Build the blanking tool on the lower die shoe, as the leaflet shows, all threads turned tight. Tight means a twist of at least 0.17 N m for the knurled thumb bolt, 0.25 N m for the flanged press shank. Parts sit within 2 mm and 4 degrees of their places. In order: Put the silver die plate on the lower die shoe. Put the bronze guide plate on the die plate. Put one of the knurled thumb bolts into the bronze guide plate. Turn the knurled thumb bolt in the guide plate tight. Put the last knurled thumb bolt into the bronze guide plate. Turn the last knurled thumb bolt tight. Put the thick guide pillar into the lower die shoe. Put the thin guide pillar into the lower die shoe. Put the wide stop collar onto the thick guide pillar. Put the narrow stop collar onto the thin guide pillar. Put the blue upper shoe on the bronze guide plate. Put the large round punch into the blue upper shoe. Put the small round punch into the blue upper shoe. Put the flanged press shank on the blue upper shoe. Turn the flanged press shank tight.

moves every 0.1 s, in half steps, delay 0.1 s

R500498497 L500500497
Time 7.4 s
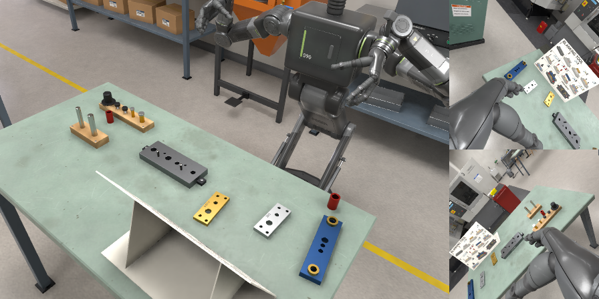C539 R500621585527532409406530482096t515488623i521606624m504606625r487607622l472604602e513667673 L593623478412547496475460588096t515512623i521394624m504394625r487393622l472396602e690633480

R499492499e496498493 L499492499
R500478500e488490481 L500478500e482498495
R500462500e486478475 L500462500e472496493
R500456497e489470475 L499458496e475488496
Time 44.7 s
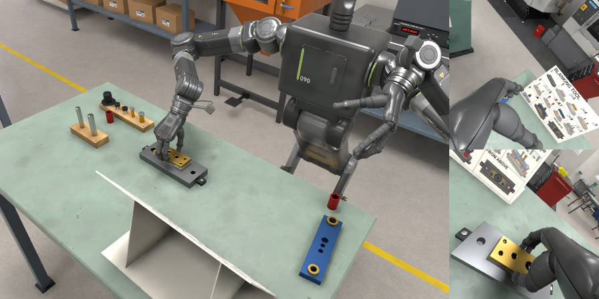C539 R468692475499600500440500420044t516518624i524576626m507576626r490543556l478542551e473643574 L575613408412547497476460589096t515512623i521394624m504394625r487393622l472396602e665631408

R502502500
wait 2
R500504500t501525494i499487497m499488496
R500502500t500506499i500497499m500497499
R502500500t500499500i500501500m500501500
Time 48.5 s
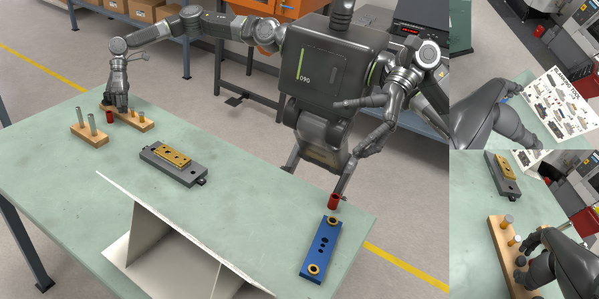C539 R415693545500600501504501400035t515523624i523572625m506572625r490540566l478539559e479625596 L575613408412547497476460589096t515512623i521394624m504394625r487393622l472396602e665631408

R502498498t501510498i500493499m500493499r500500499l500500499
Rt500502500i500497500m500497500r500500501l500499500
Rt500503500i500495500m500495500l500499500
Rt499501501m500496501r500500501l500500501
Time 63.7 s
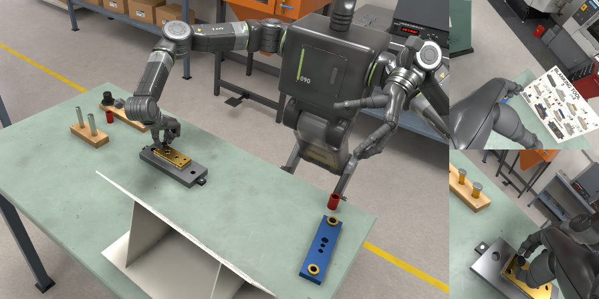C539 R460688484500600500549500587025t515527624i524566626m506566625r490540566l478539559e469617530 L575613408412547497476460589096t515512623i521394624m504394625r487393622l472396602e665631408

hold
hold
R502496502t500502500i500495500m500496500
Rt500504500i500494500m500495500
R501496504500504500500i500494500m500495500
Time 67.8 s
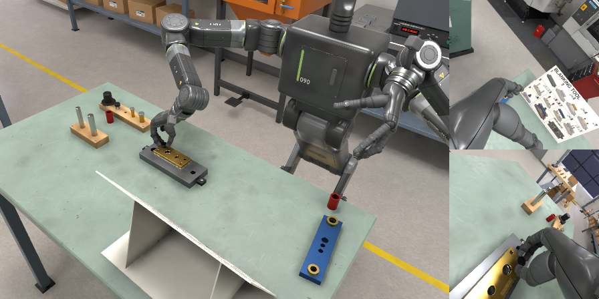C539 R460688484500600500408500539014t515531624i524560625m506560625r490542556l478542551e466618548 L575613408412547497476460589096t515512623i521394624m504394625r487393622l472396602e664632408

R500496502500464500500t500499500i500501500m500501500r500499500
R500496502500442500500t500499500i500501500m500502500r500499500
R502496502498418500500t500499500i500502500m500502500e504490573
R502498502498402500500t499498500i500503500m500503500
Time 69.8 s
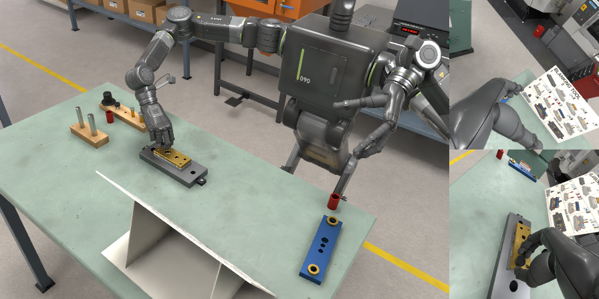C539 R460687485500600500565500424024t515528624i524566626m506566625r490540566l478539559e468619570 L575613408412547497476460589096t515512623i521394624m504394625r487393622l472396602e665631408

R502500500500392500500e492504398
R500498500500392500500
R500498500502394502500
R502498500502392502500e510496412
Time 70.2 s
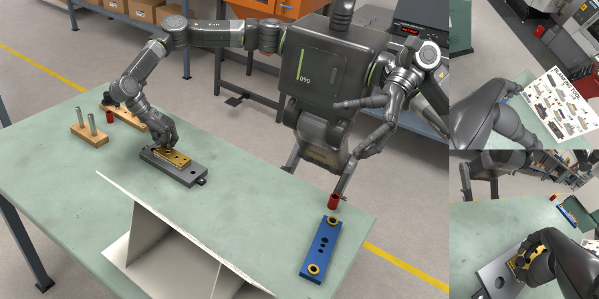C539 R460687485501600499600499492024t515528624i524566626m506566625r490540566l478539559e466620550 L575613408412547497476460589096t515512623i521394624m504394625r487393622l472396602e665631408

R502498502502392502500
R500498502501394504500
R500502502501394504500e510488455
R500500502502420502500
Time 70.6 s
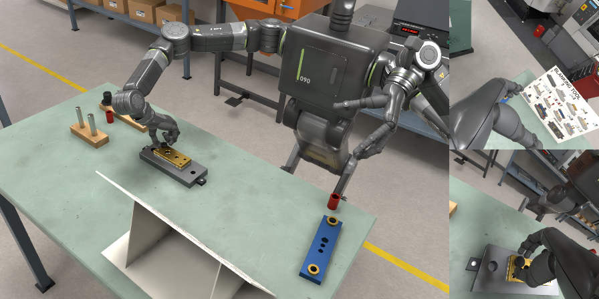C539 R460687484501600499582500557024t515528624i524566626m506566625r490540566l478539559e468620534 L575613408412547497476460588096t515512623i521394624m504394625r487393622l472396602e665631408

R500498502502460502500
hold
hold
hold
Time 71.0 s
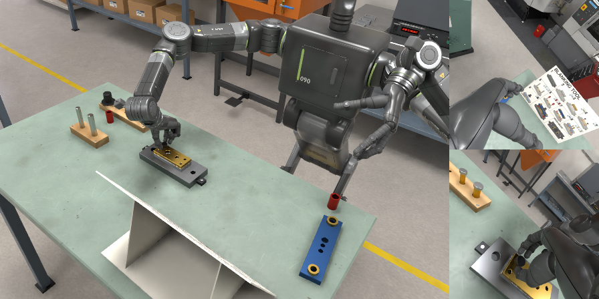C539 R460688484500600499548500588024t515528624i524566626m506566625r490540566l478539559e469618531 L575613408412547497476460589096t515512623i521394624m504394625r487393622l472396602e665631408

hold
hold
R501498504
hold
hold
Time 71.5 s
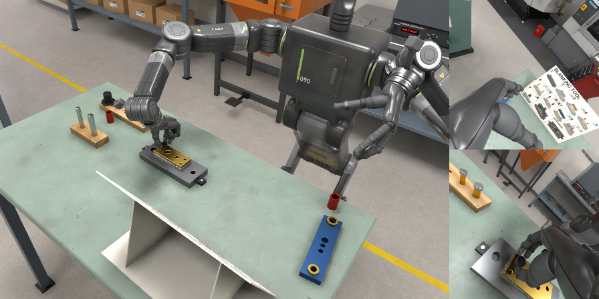C539 R460688485500600500548500588024t515528624i524566626m506566625r490540566l478539559e469618531 L575613408412547497476460588096t515512623i521394624m504394625r487393622l472396602e665631408

Ri500499500
Rt500504500i500494500m500495500
R500498500500502500500
R500498500500506500500t500504500i500494500m500495500
R502498502500508500500t500499500i500494500
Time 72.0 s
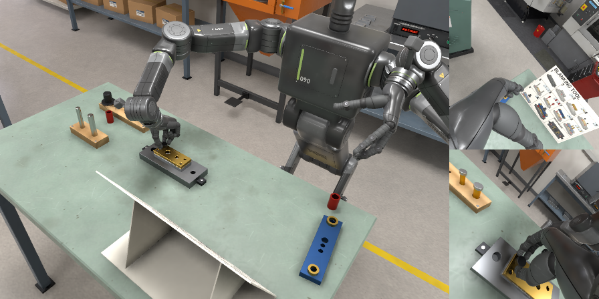C539 R460688484500600500549500587017t515530624i524561626m506563625r490540566l478539559e469618531 L575613408412547497476460588096t515512623i521394624m504394625r487393622l472396602e665631408

R502498502500514500500t500504499i499497499m500498499
R502498502500526500500t501512497i498495498m500495498r500500498l500500498
R502498502500558500500t502516495i498495497m500494497r500500497l501500497e496504518
R502498502500590500500
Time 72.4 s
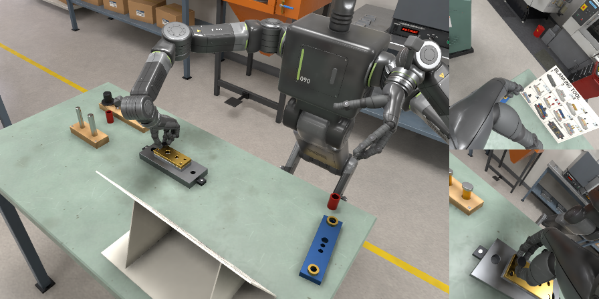C539 R460688485500600500563500578015t515531624i524560626m506561625r490540565l478539558e469619532 L575613408412547497476460589096t515512623i521394624m504394625r487393622l472396602e665631408

R502498502500608500500i499493498m500493498r500500497l501501497
R502498502498612500500t502513496m500493497r500500497e488504573
R502498502498612500500t502515496i499491498m500492497l500500498
R502498502498610500500t502517495i498490497m500491496r500500497l500500498
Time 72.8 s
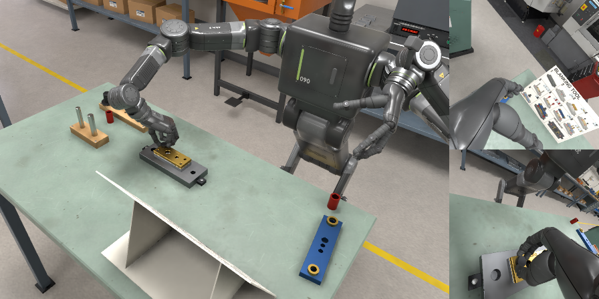C539 R460688485500600500598500521014t515532624i524560626m506562625r490540561l479540555e467621542 L575613408412547497476460589096t515512623i521394624m504394625r487393622l472396602e665631408

R500498502498612500500t502519494i498490496m499490496l500500498e501492605
R500498502500612500500r500501497l500501498
R500498502500610500500l500501498
R500498500498608502500
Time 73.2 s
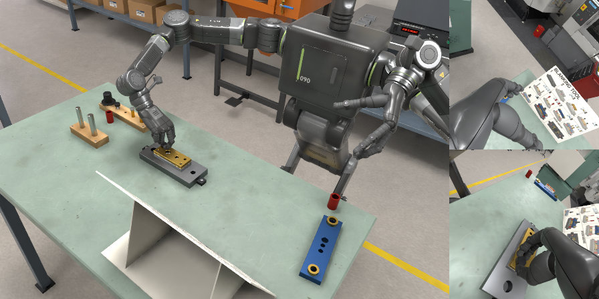C539 R460688485500600501576500435013t515532624i524560625m506562625r490540558l479541552e467620563 L575613408412547497476460589096t515512623i521394624m504394625r487393622l472396602e665631408

R500498502498596502500r499501499l500501499
R500498502498580502500
R498500502500574502500e512488540
R500498502500570502500r500502499
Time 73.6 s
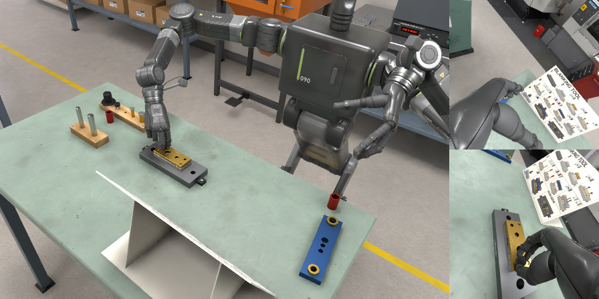C539 R460688485501600500520500402013t515533624i524560625m505562625r490541557l478542551e471619579 L575613408412547497476460589096t515512623i521394624m504394625r487393622l472396602e665631408

R500498502500564502500
R500500502500562500500
R500498502500564500500
R500498502502568502500
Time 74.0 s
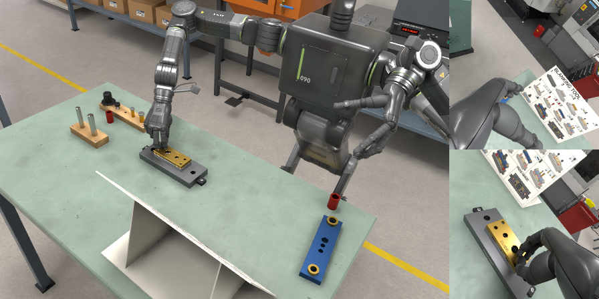C539 R461688485501600500478500402013t515533624i525560625m505561625r490543556l478542551e472617583 L575613408412547497476460589096t515512623i521394624m504394625r487393622l472396602e665631408

R498498500502570502500
R498498502500578500500
R498498502500592500500
R498498502500602500500e478494417
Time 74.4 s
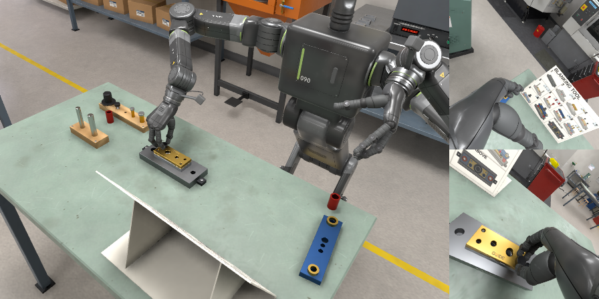C539 R461688485501600500426500432013t516533624i525560625m505561625r490543556l478542551e471618579 L575613408412547497476460589096t515512623i521394624m504394625r487393622l472396602e665631408

R498498502500608500500
R498498502502612500500
R498498502502612500500
R500498502502600500500e496502407
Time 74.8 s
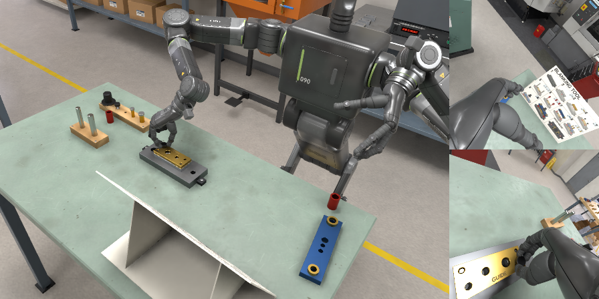C539 R460688484500600499400500504013t516532624i525560625m505560625r490543556l478542551e467618561 L575613408412547497476460588096t515512623i521394624m504394625r487393622l472396602e664632408

R499498504502558500500 Le502500500
Re502502484
R499498504
hold
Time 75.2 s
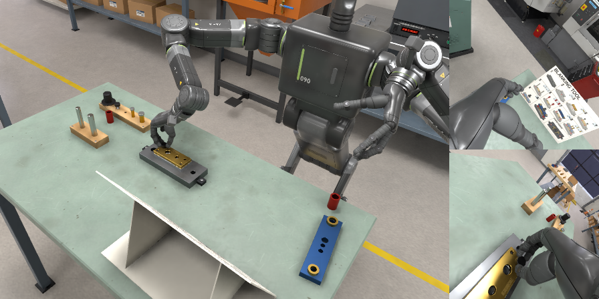C539 R460688484500600500408500539013t515532624i525559625m505560625r490543556l478542551e466618548 L575613408412547497476460589096t515512623i521394624m504394625r487393622l472396602e665631408

hold
R499496504500494498500t501513496i498493498m501495498
R499496504500484498500t500503499i500498499m500499499
R499496504500464500500t500499500i500501500m500501500
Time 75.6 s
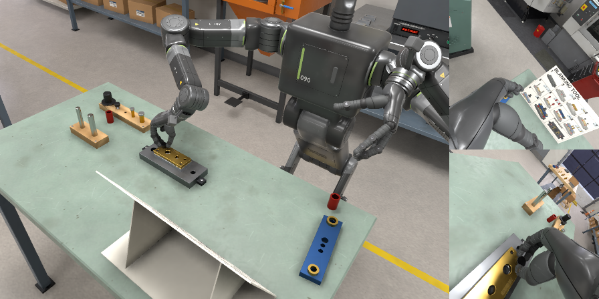C539 R460688484500600500407500537014t516531624i525559625m506560625r490543556l478542551e467619549 L575613408412547497476460588096t515512623i521394624m504394625r487393622l472396602e665631408

R499496504500442500500t500499500i500502500m499501500
R501496504500418498500t499499500i500503500m500502500
R502498502500400498500t499499500i500503500m500503500e507490596
R502500502498392500500t499498499i500503500m500504500
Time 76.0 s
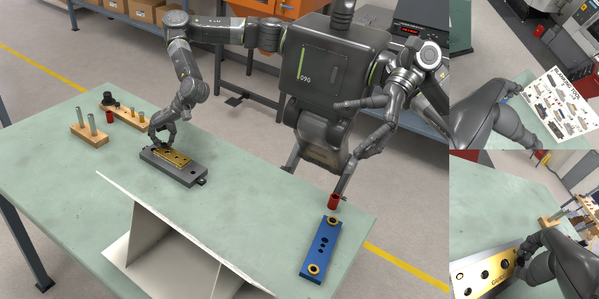C539 R460688485500600500400500491019t516528625i525562625m505562625r490543556l478542551e467618559 L575613408412547497476460589096t515512623i521394624m504394625r487393622l472396602e665631408

R503500503498392500500t499498499
R502496500498400500500t499499500i500503500m500502500r500499502l500499501
R502498500500406500500m501501500r500500504l500500503e518494557
R502498500498416500500t500501500i499502500m501501500r500499504l501498505
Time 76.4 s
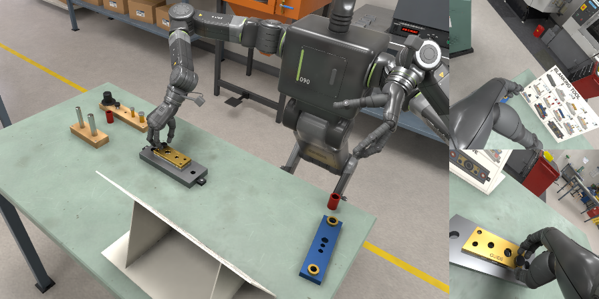C539 R460688485500600501427501432024t515526624i525565625m505565625r490543556l478542551e470618578 L575613408412547497476460589096t515512623i521394624m504394625r487393622l472396602e664632408

R502496498496424499500r500497504l500499503
R502498498498430500500t500501500r500498504l501498504
R498496498498434500500r500498504
R498498500498436500500r500500502l501499503e496494489 Le500498500
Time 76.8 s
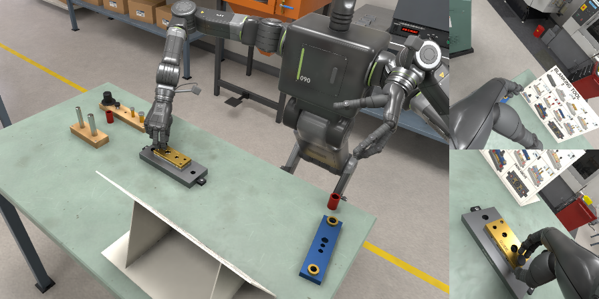C539 R460688485500600501481501402025t515527624i524566625m506566625r490540563l479539557e472617583 L575613408412547497476460589096t515512623i521394624m504394625r487393622l472396602e665631408

R500498500498436500500r500500502
R500496498498434500500r500500502l500500502
R502498498500424500500r500500502
R502498498500414500500e482500443
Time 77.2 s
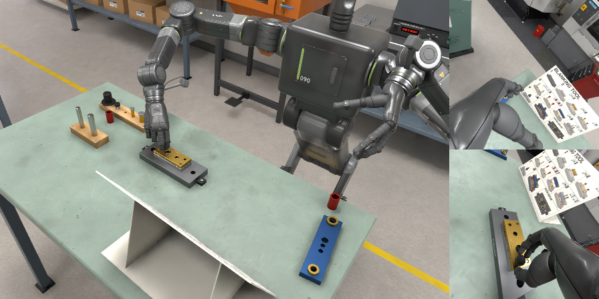C539 R460688485500600500522500402024t515527624i524567625m506566625r490540565l479539559e471617579 L575613408412547497476460589096t515512623i521394624m504394625r487393622l472396602e665631408

R502498498498404500500
R500496498498398500500
R502498498500392500500
R502498498502392500500e493506396
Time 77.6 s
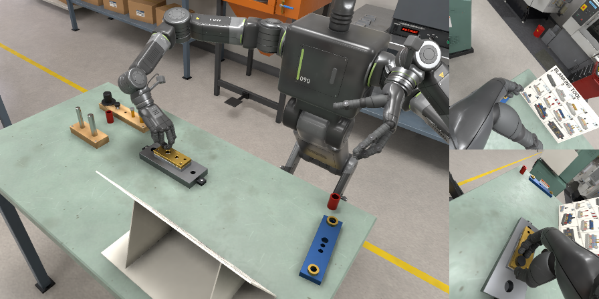C539 R460688485500600499578500437024t515527624i524567625m506566625r490540566l479539560e467618565 L575613408412547497476460589096t515512623i521394624m504394625r487393622l472396602e665631408

R502500500502392500500
R500498500502392502500e506496403
R502500502502392502500
R500498502502394502500e512494427
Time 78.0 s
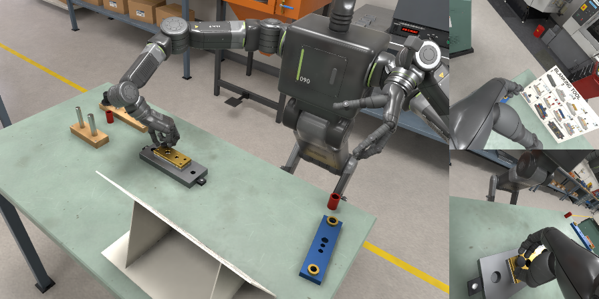C539 R460688484500600499598500521024t515527624i524567625m506566625r490540566l479539560e467619544 L575613408412547497476460588096t515512623i521394624m504394625r487393622l472396602e665631408

R500498502502392502500
R500500502502394502500e512484456
R500502502502418502500
R500498502502460502500
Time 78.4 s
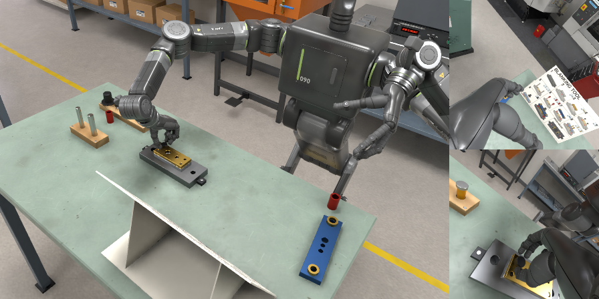C539 R460688485501600499563500578024t515527624i524567625m506566625r490540566l479539560e469618532 L575613408412547497476460588096t515512623i521394624m504394625r487393622l472396602e665631408

hold
hold
Rt500501500
Rt500505500i500495500m500496500
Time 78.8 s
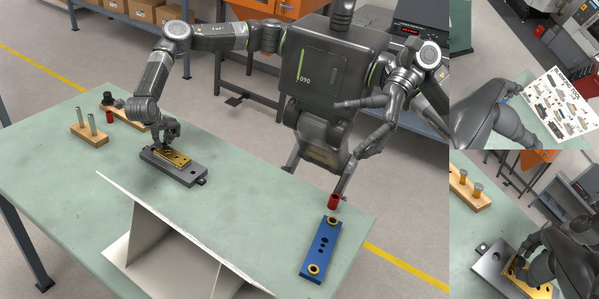C539 R460688485500600500548500588024t515527624i524567625m506566625r490540566l479539560e469617530 L575613408412547497476460589096t515512623i521394624m504394625r487393622l472396602e665631408

R502500500500502500500
R502500500498506500500t500502500i500495500m500496500
R502498502500508500500t500499500i500495500m500495500
R499498504500514500500i500499500m500498500
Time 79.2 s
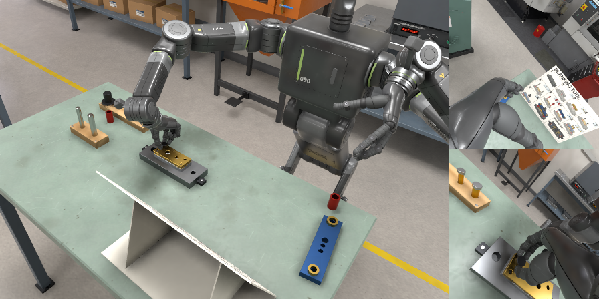C539 R460688484500600500551500586018t515530625i524562626m506563625r490540566l479539560e469617530 L575613408412547497476460588096t515512623i521394624m504394625r487393622l472396602e665631408

R500498502500526500500t501509498i499498499m500498499r500500499l500500499
R500498502500558502500t501517495i499494497m500495497r500500497l501500497e496504520
R500500502500592500500m500494497
R502498502498608500500m500494497r500500497l501501497e487508557
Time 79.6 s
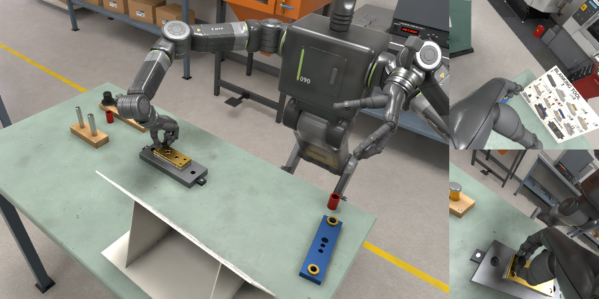C539 R460688484500600500575500567015t514532624i524560625m506562625r490540564l479539558e469618532 L575613408412547497476460588096t515512623i521394624m504394625r487393622l472396602e665631408

R502498502498612500500t503516495i498493498m500492497r500500497l501500497
R502498502498610500500t503517494i498492497m499491496r500500497e490500588
R502498502498610500500t503518494i498491497r500500497l500500498
R502498502500612500500r500500497l500500498
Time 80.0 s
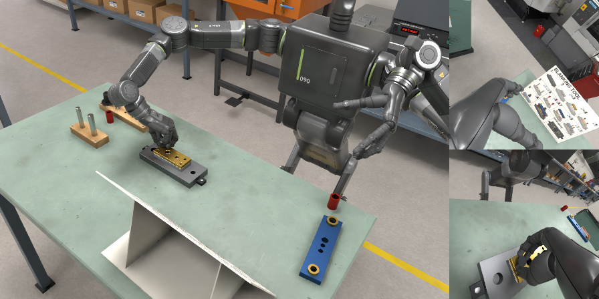C539 R460688485500600500600500492014t514532624i524560625m506562625r490540561l480539555e467619546 L575613408412547497476460589096t515512623i521394624m504394625r487393622l472396602e665631408

R500498500500612500500m500491496l500500498e508492608
R500498500498612500500
R500498500498610502500r500501498l500501499
R500498502498594502500e518488574 Le500500500
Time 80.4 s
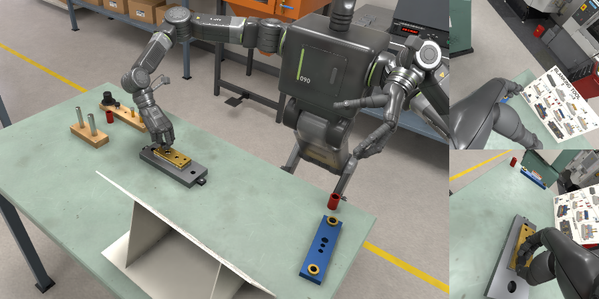C539 R460688485500600501562500421014t515533624i524561625m506562625r491539558l479539553e468618568 L575613408412547497476460589096t515512623i521394624m504394625r487393622l472396602e665631408

R500498502498580502500
R500498500500574502500r499501499l500501499
R500498500500570502500
R500498502500564500500
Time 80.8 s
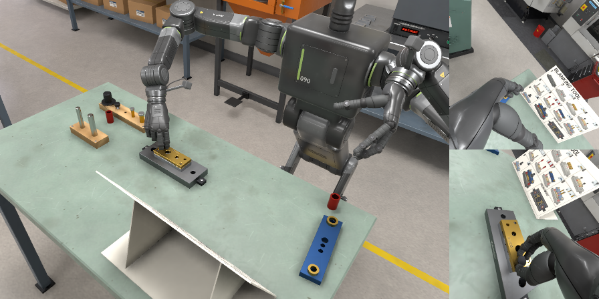C539 R460688485500600501507501400014t515533624i524561625m506562625r490541557l479541552e471616580 L575613408412547497476460589096t515512623i521394624m504394625r487393622l472396602e665631408

R500498500500562500500r500502499l500501499e505508513 Le498500500
R500498500500564500500
R500498502500570500500t502515495i498492497m500492497
R498498502500572500500t502516495i498491497
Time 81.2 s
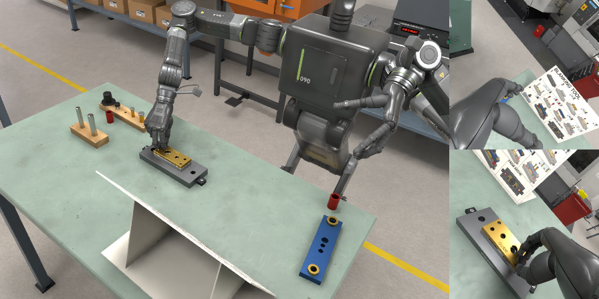C539 R461688485501600500462500408014t515533624i524561625m506562625r490543556l478542551e472617583 L575613408412547497476460589096t515512623i521394624m504394625r487393622l472396602e665631408

R498498502500578502500t502517494i498490497m500491496
R498498502500592502500
R498498500500604500500e477496419
R498498500500608500500
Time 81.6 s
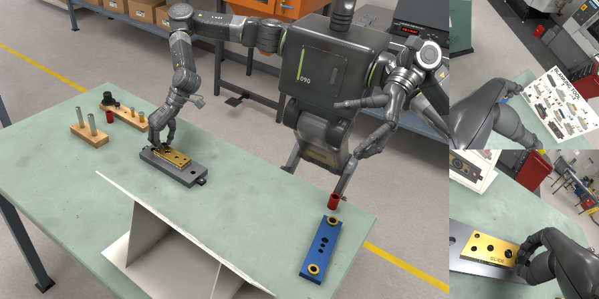C539 R461688485500600499415500447014t516532624i524561625m506561625r490543556l478542551e470618576 L575613408412547497476460589096t515512623i521394624m504394625r487393622l472396602e665631408

R498498502502612500500e483496392
R498498502502614500500
R500498502502598500500
R499498504502556500500
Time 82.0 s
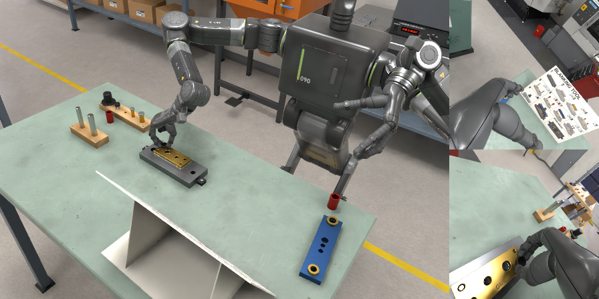C539 R460688484500600499403500524014t515531624i524560625m506561624r490543556l478542551e466618555 L575613408412547497476460588096t515512623i521394624m504394625r487393622l472396602e665631408

R499498504500520498500
Rt501517495i499493498m500494498
Rt502519494i499492497m500493497
R499496504502498500500t501513496i499495498m500495498
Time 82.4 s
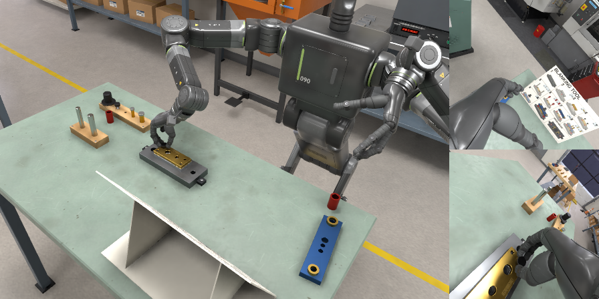C539 R460688484500600499408500539014t515531624i524560625m506561625r490543556l478542551e466619549 L575613408412547497476460589096t515512623i521394624m504394625r487393622l472396602e665631408

R499496504502492500500t500503499i499499499m500499499
R499496504500480500500t500499500i499501500m500501500e500490516
R499496504498460500500t500499500i500501500m500501500 Le498502500
R502496502500436498500t500499500i500502500m500502500e500490555
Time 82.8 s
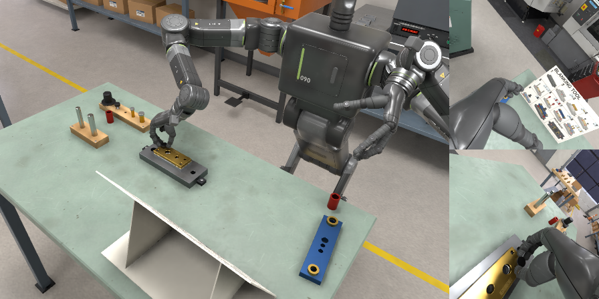C539 R460688484499600500405500530018t515529624i524561625m507562625r490543556l478542551e466619550 L575613408412547497476460588096t515512623i521394624m504394625r487393622l472396602e665631408

R501500504500414498500t500499500i500503500m500503500
R500496502498398500500
R502500502500392500500t499499499e516496602
R503498503500394500500
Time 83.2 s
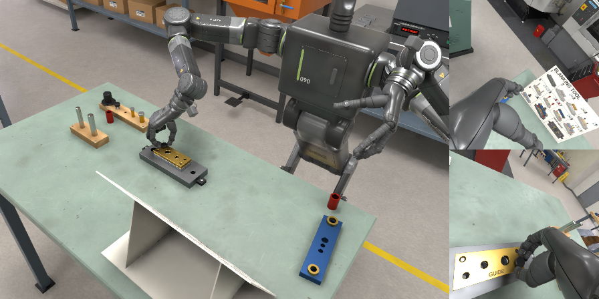C539 R460688485500600500406500467022t515527625i524563625m507564625r490543556l478542551e467618565 L575613408412547497476460589096t515512623i521394624m504394625r487393622l472396602e664632408

R502496500498404500500i500502500r500499502l500499501
R502498500498410500500m500501500r500498503e516498555
R502500500498418500500l500499501
R500498500498430500500l500500501
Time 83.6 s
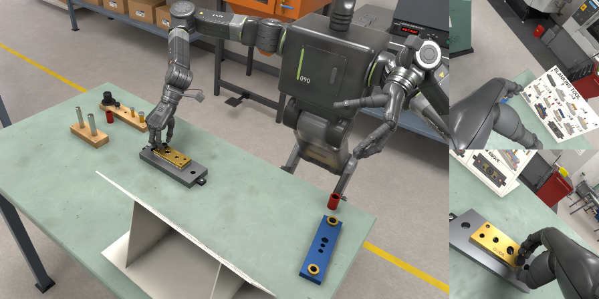C539 R460688485500600501448501414024t515527624i524565625m507565625r490541558l478541552e471617580 L575613408412547497476460589096t515512623i521394624m504394625r487393622l472396602e665631408

R500498500498436500500r500500502l501500501
R500498498498436500500l501500501
R500498498498436500500t500501501l501500502
R500498500500436500500r500500501e490496479
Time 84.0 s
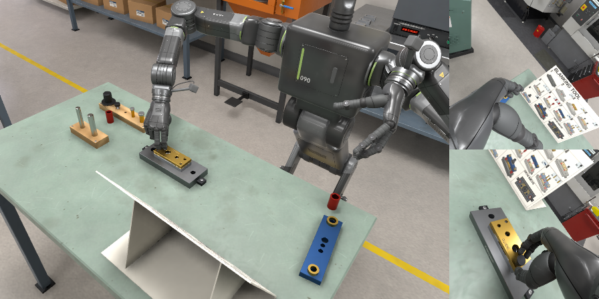C539 R460688485500600500493500400024t515527624i524566625m507566625r490541560l478541553e472617582 L575613408412547497476460589096t515512623i521394624m504394625r487393622l472396602e665631408

R500498500500432500500r500500502l500499502
R500496498498422500500r500500503
R502498498498412500500r500500502l500500502e482504443
R502498498500404500500r500500502l500500502
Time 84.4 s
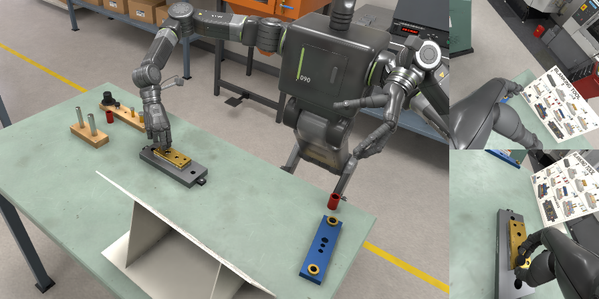C539 R460688485500600500544500410023t515528624i524566625m507566625r490541562l478540555e470617576 L575613408412547497476460589096t515512623i521394624m504394625r487393622l472396602e665631408

R500496498500396500500
R502498498500392500500i500501501r500500502l500500502e488508401
R502500500500392500500t500499500m500501501
R502500500502392500500r500500502e502500400
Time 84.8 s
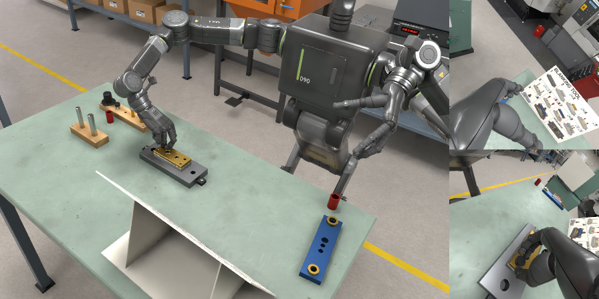C539 R460688485500600499590499456023t515528624i524566625m507566625r490541564l478540557e467619559 L575613408412547497476460589096t515512623i521394624m504394625r487393622l472396602e665631408

R502498500502392502500l501500501
R502496500502392502500
R502498502502392502500e511492423
R500500502502392502500l500499501
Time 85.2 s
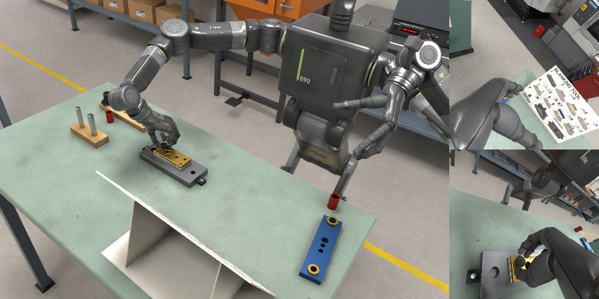C539 R460688484501600499595500532025t515527624i524567626m507567626r490541566l479540559e467619540 L575613408412547497476460589096t515512623i521394624m504394625r487393622l472396602e665631408

R500500502502394502500
R502502502502422502500
R500500502502464502500e505488489
hold
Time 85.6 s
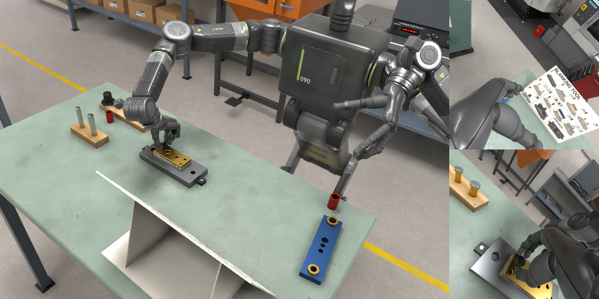C539 R460688484501600499549500587025t515527624i524567626m507567626r490541566l479539559e469618531 L575613408412547497476460588096t515512623i521394624m504394625r487393622l472396602e665631408

hold
Rt500502500i500497500m500498500
R502498502500502502500t500505500i500493500m500494500
R502498502500504502500t500505500
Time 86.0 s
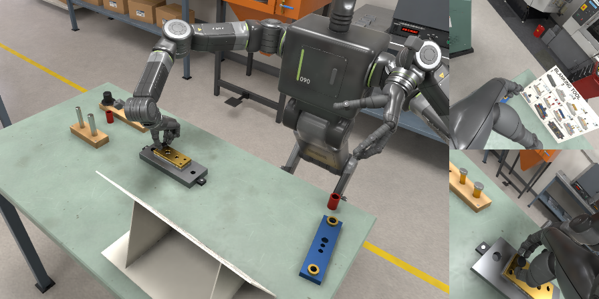C539 R460688484500600500549500587023t515528624i524565626m507566626r490541566l479539559e470616530 L575613408412547497476460588096t515512623i521394624m504394625r487393622l472396602e664632408

R502498502500508500500t500505500i500493500m500494500
R502498502500514500500t500501499i500497499m500498499
R500498502500526500500t501509498i499495498m499495498r500500499l500500499
R500500500498558500500t502517495i498492497m499492496r500500497l501500497
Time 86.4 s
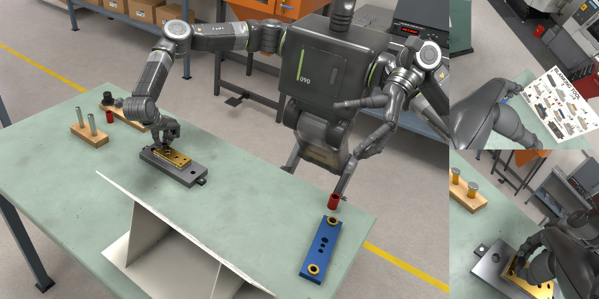C539 R460688485500600500554500584017t514529625i524560626m507562626r490541566l479539559e469617530 L575613408412547497476460589096t515512623i521394624m504394625r487393622l472396602e664632408

R500498500498592500500t503522492i498490496m499490495e491512539
R502498502500608500500t503520493r500500497l501501497
R502498502500610500500i498489496r500500497l501500498e488504571
R502498502498612500500l500500498
